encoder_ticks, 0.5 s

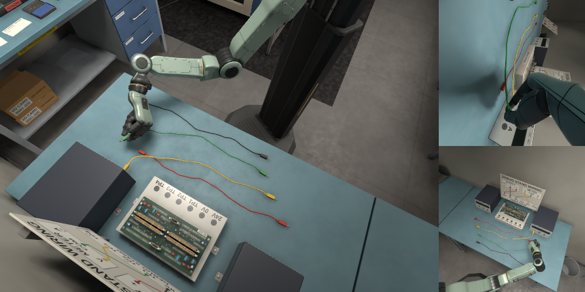R joints 15 29 79 56 -80 -138, 782 -1 63, 84 14 -52, -22 97 -10, 0, tips 20 44 148, 21 70 151, 8 54 76, -14 52 67. Torso joints 620. Base. Camera 716 510 816, -26 -36 -90, -86 51 4
2220,2375,2942,2680,1141,477,0,20,44,148,21,70,151,8,54,76,-14,52,67,620,0,0,2048

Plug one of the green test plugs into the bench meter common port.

2182,2545,2627,2718,1100,275,0,22,56,145,23,57,147,8,54,76,-14,52,67,620,0,0,2048
